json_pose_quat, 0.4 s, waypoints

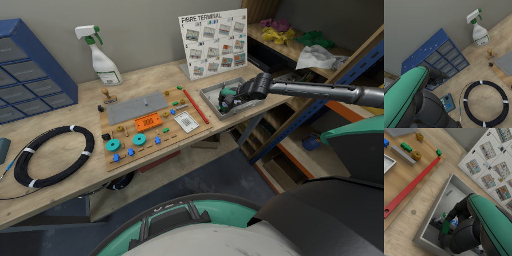R 452 -300 926, 3 0 -100, 99 17 3, 10, tips 15 29 124, 16 64 125, 6 45 63, -10 43 56, -22 42 51. L 361 378 1301, 0 -1 -100, -99 -16 0, 96, tips 15 12 123, 21 -106 124, 4 -106 125, -13 -107 122, -28 -104 102. Base. Head -18 52. Camera 94 -23 1365, 54 -19 -82, -30 -95 2
{"right": {"position": [0.452, -0.300, 0.926], "rotation": [0.013, 0.646, 0.763, 0.008], "gripper": 0.010, "thumb": [0.015, 0.029, 0.124], "index": [0.016, 0.064, 0.125], "middle": [0.006, 0.045, 0.063], "ring": [-0.010, 0.043, 0.056], "little": [-0.022, 0.042, 0.051]}, "left": {"position": [0.361, 0.378, 1.301], "rotation": [0.002, 0.763, -0.647, 0.003], "gripper": 0.096, "thumb": [0.015, 0.012, 0.123], "index": [0.021, -0.106, 0.124], "middle": [0.004, -0.106, 0.125], "ring": [-0.013, -0.107, 0.122], "little": [-0.028, -0.104, 0.102]}, "base": [0.000, 0.000, 0.000], "head": [-0.307, 0.906]}

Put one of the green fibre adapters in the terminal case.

{"right": {"position": [0.452, -0.300, 0.925], "gripper": 0.017, "thumb": [0.015, 0.025, 0.124], "index": [0.015, 0.069, 0.125], "little": [-0.021, 0.042, 0.051]}}
